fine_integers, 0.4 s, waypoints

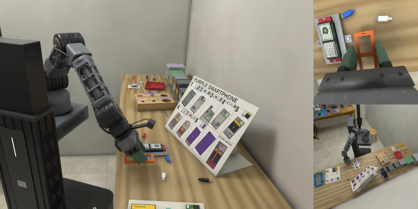R -196 -544 909, 22 -51 -83, -92 -40 0, 44. Base. Camera -879 -784 1414, 89 25 -39, 29 -96 5
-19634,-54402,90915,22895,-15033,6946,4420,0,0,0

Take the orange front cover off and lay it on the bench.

-20360,-54412,87067,22855,-15055,6980,3421,14,0,6
